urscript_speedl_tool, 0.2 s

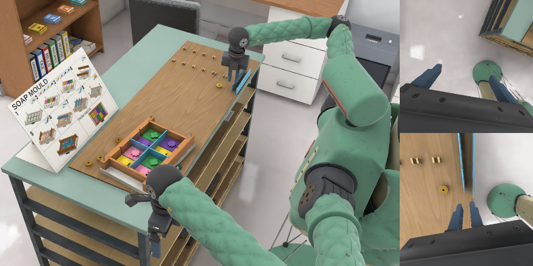R 202 1193 1630, -1 100 0, 97 1 -24, 17. L -42 1025 701, 0 100 0, 32 0 95, 110. Base. Camera 1289, 3 68 73, 100 -5 0

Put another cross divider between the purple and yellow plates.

speedl(in_tool([0.223, 0.088, 0.003, -0.04, 0.00, 0.56]), a=5) # right
rq_move(216) # right
speedl(in_tool([-0.001, 0.002, -0.001, 0.00, 0.00, 0.00]), a=5) # left
rq_move(0) # left
set_base([0.000, 0.000, 0.00])
